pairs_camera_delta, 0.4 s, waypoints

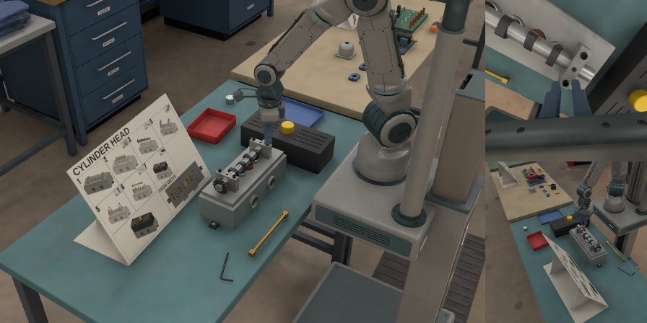R 74 -69 1680, 0 79 62, -5 -62 79, 15. Camera 1144, 0 -79 -61

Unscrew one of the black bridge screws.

position x=+0 y=+13 z=+9 rotation rx=+0.0 ry=+0.0 rz=+0.0
